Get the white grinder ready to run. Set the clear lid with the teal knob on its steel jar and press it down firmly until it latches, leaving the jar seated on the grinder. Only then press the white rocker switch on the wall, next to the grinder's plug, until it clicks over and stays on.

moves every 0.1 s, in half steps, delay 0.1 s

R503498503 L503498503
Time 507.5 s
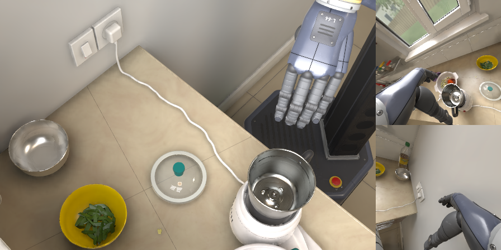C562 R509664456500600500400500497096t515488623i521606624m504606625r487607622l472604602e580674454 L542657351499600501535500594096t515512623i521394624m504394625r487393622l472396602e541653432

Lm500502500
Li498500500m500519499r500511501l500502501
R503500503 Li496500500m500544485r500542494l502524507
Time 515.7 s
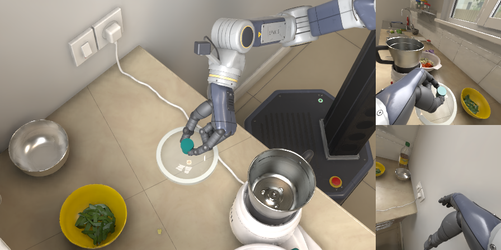C562 R509664456500600500400500497096t515488623i521606624m504606625r487607622l472604602e580674454 L505723359434564462450499586005t514467623i516439624m506455562r490458556l478459551e572737448

L528396486497524500500
L530396484499524501500
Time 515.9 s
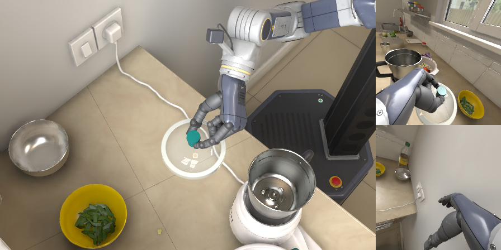C562 R509664456500600500400500497096t515488623i521606624m504606625r487607622l472604602e580674454 L508711357431564467457500590005t514467623i516439624m506455562r490458556l478459551e567733448

L540400480500524500500
L551408474499524499500e425420471
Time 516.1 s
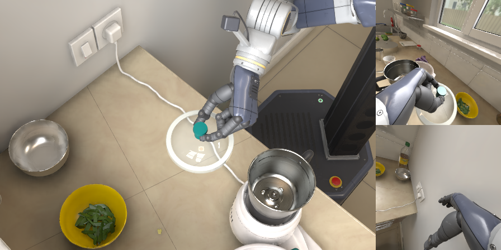C562 R509664456500600500400500497096t515488623i521606624m504606625r487607622l472604602e580674454 L511700356428564474466499594005t514467623i516439624m506455562r490458556l478459551e559727446

L562424466497522500500
L579448457499522501500
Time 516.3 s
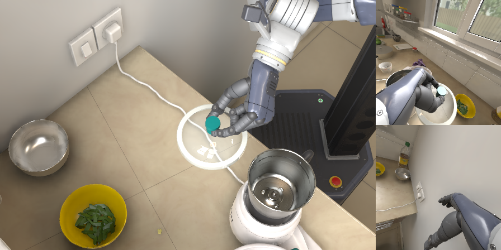C562 R509665456500600500400500497096t515488623i521606624m504606625r487607622l472604602e580674454 L517691353426564480474500597005t514467623i516439624m506455562r490458556l478459551e551718443

L590474452500522500500
L593498449500520500500
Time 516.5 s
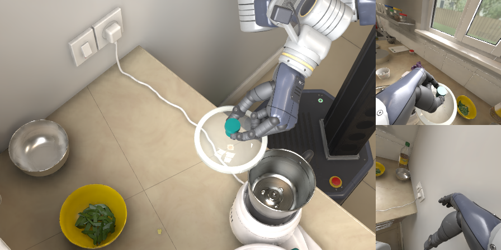C562 R509664456500600500400500497096t515488623i521606624m504606625r487607622l472604602e580674454 L525686348424564486482500598005t514467623i516439624m506455562r490458556l478459551e544710436

L587512452500516500500
L578516459499510499500
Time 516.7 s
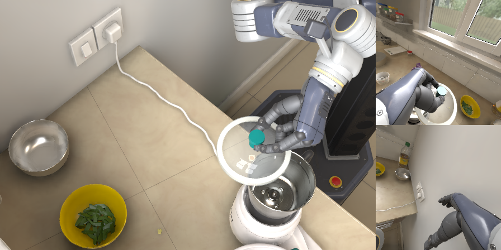C562 R509664455500600500400500497096t515488623i521606624m504606625r487607622l472604602e580674454 L535687342424564492489500599005t514467623i516439624m506455562r490458556l478459551e540704426

L561516470
L544516481
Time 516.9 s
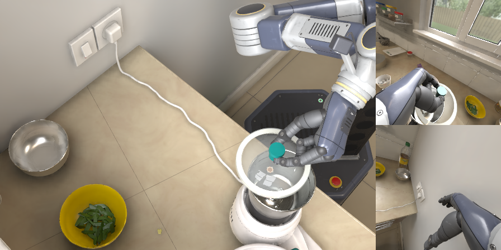C562 R509664455500600500400500497096t515488623i521606624m504606625r487607622l472604602e580674454 L543689337424564493492500600005t514467623i516439624m506455562r490458556l478459551e539701415

L525512491500500500500
hold
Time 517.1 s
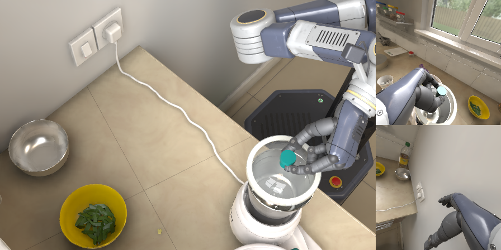C562 R509664455500600500400500497096t515488623i521606624m504606625r487607622l472604602e580674454 L546691336424564494492500600005t514467623i516439624m506455562r490458556l478459551e539700410

L504500501
hold
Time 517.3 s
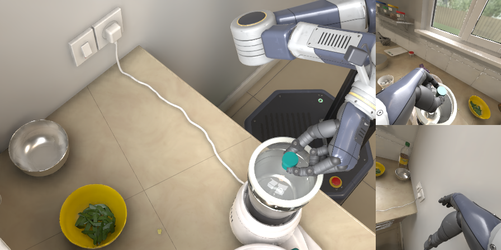C562 R509664456500600500400500497096t515488623i521606624m504606625r487607622l472604602e580674454 L547691335424564494492500600005t514467623i516439624m506455562r490458556l478459551e539700409

hold
L503500503
L501504501500500503500t507467484
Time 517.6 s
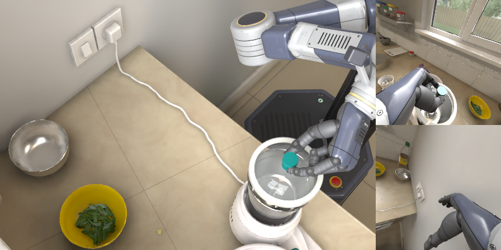C562 R509664456500600500400500497096t515488623i521606624m504606625r487607622l472604602e580674454 L547692335424564494492500600005t514467623i516439624m506455562r490458556l478459551e539700409

L501508501499500504500
L501510501499500504500t506473489i505527488r499499499l500499499
